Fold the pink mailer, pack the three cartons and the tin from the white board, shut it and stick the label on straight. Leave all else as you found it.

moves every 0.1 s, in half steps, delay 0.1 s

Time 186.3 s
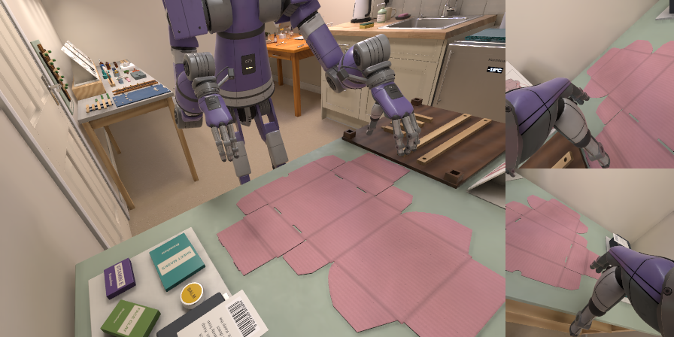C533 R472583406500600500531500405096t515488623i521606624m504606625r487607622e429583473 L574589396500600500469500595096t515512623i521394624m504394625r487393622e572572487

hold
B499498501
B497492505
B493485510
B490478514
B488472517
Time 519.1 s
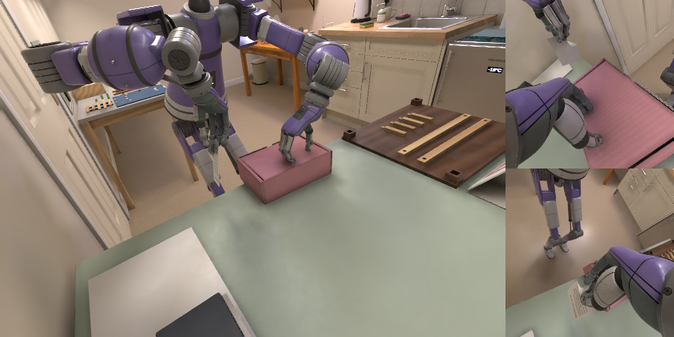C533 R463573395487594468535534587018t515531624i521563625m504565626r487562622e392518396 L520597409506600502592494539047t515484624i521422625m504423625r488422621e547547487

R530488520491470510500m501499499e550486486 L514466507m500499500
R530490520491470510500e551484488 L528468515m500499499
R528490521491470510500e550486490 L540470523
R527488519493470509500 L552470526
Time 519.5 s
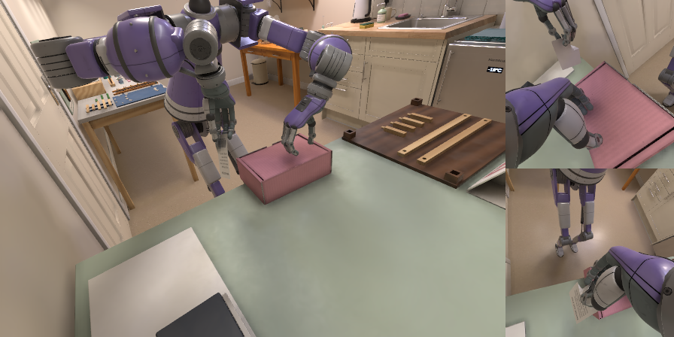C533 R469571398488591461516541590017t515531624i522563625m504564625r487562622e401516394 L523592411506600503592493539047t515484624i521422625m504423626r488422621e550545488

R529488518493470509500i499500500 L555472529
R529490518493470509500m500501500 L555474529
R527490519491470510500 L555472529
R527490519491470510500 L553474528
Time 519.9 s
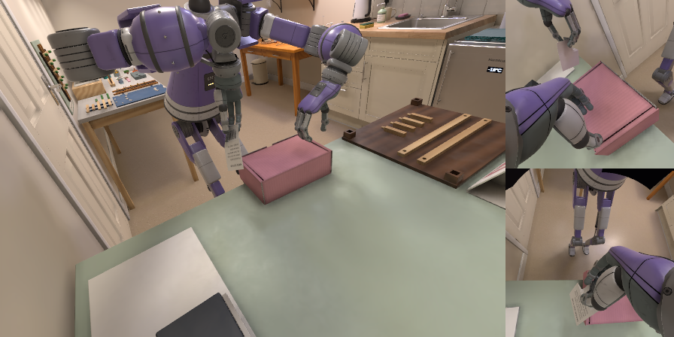C533 R475568402492588454493546589017t515531624i521563625m505564625r487562622e413514392 L534586417506600502592493539047t515484624i521422625m504423625r488422621e555542494

R528490521493470509500i500500501m499500501 L533484517
R528490521493470509500 L514494507
R529492518491470510500
R528496516491470510500e553484508 L500500500
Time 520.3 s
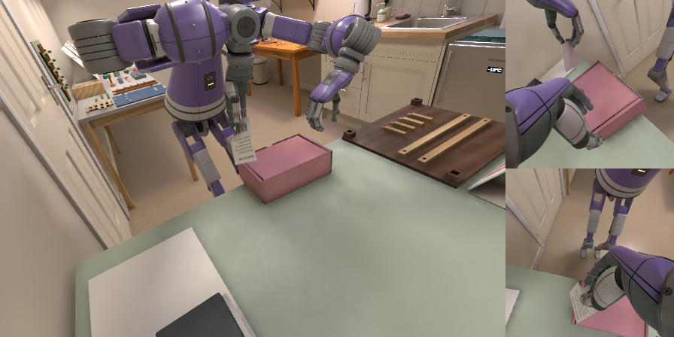C533 R481566406497585447470549582018t515531624i521564626m504565626r487562622e424512393 L542582421506600503592493539047t515484624i521422625m504423625r488422621e557540498

R530500516493470509500i500499499
R528502515493470509500
R528506515493470509500
R529508514490470508500e550484516
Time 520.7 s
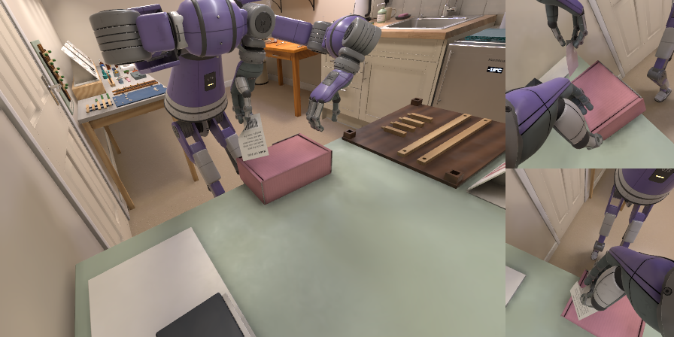C533 R487566409502582443450551570017t515531624i521563625m504565626r487562622e434509394 L542582421506600503592493539047t515484624i521422625m504423625r488422621e557540498

R531510513492470508500m501500499e549476519
R531510513493470509500e547478520 Le503494501
R531510513493470509500i501500500e548484521
R531508511490470508500m500501500e545474525
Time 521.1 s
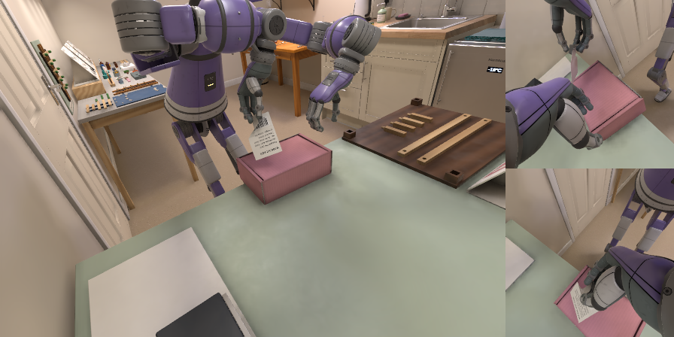C533 R494568412510579439433550554017t515531624i521563625m504564625r487562622e445506398 L542582421506600503592493539047t515484624i521422625m504423625r488422621e558540498

R529512512491470510500e545484525
R531508513493470509500i500501500e542492524
R529514514493470509500
R529510512492470508500
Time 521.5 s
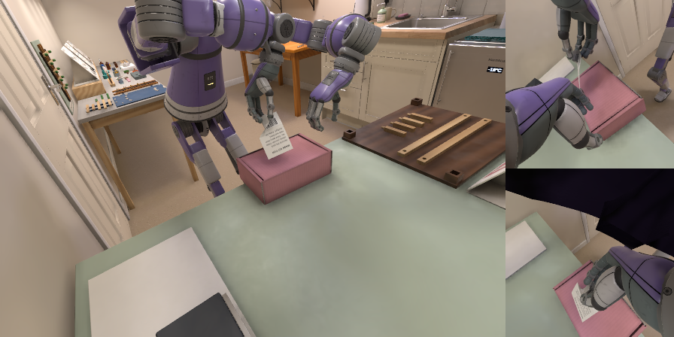C533 R500570414518576438419548535017t515531624i522563625m504565625r487562622e454503403 L542582421506600503592493539047t515484624i521422625m504423625r488422621e557539498

R529510512493470509500i499500500
R528510510493472509500
R518506508495482504500
R506502504498494501500
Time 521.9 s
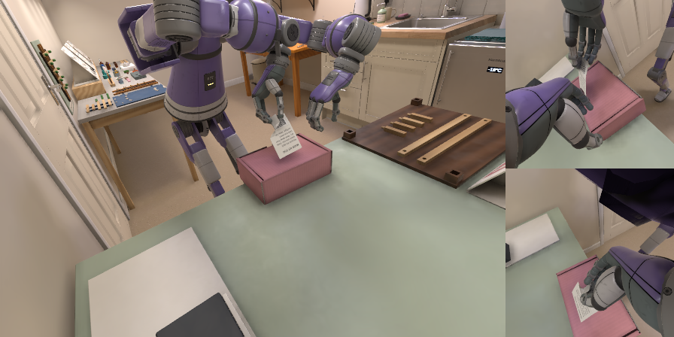C533 R507572417526574439411543514018t515531624i521564625m504565625r487562622e461504407 L542582421506600503592493539047t515484624i521422625m504423625r488422621e557539498

hold
Rm500500501
Rm500499501
L500500500
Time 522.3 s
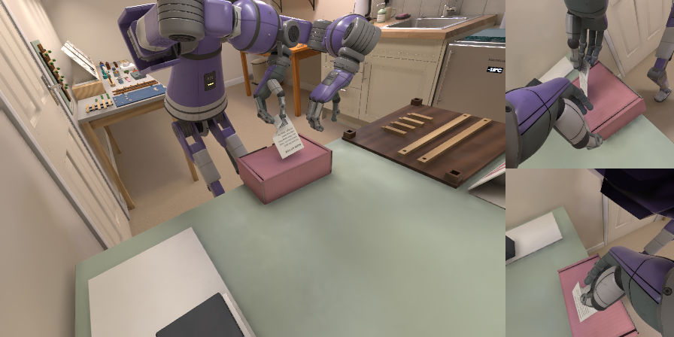C533 R508572417528574439410543511018t515531624i521564625m504565625r487562622e462504408 L542582421506600503592493539047t515484624i521422625m504423625r488422621e557539498

Ri500499500
hold
hold
hold
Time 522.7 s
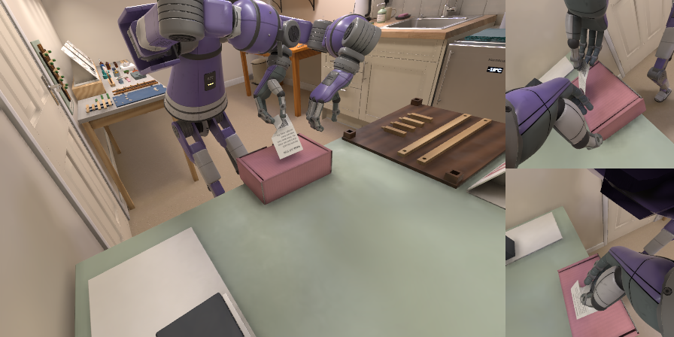C533 R508572417528574439410543512017t515531624i521563625m504564626r487562622e462504408 L542582421506600503592493539047t515484624i521422625m504423625r488422621e558539498

R503508492m499500499
R505518487
R505524487
R503522492i501500501m500501500
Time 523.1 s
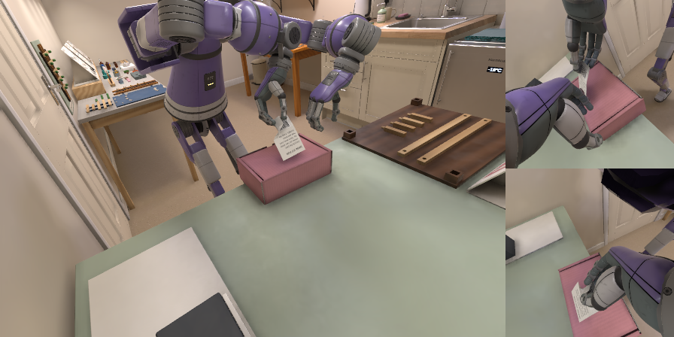C533 R508574416528574439410543512017t515531624i521563625m503564625r487562622e462505408 L542582421506600503592493539047t515484624i521422625m504423625r488422621e557539498

R499522503
R494522511497500499500i500501500 L497500499
R492524516495500498500i499500499 L481506491
R491524519494498496500m501500500 L462510481
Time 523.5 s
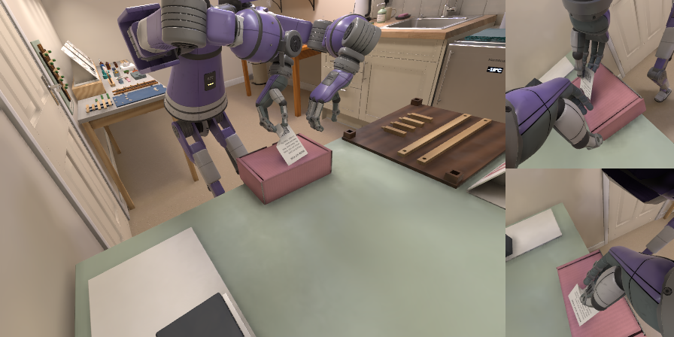C533 R508578416528574438411543511017t515531624i522563626m503565625r487562622e463508408 L541582421506600503592493539047t515484624i521422625m504423625r488422621e557539498

R491526519494500496500 L449514476
R490528517494500496500e512508508 L444514474
R492530516495500498500 L440516471
R493526514495500498500 L444516474
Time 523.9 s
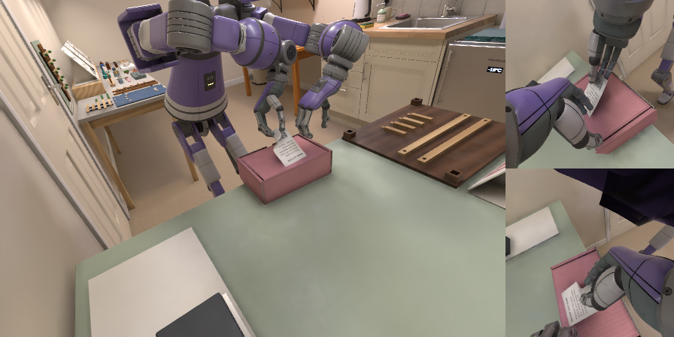C533 R506584420530570435412546509018t515531624i521563625m504565625r487562622e465511409 L532585416506600503592493539047t515484624i521422625m504423625r488422621e554541493

R494526511495500498500i501500500 L449518476
R495524509495500498500 L457522479
R497524508497500497500 L475526487
R497522508497500497500 L491528495
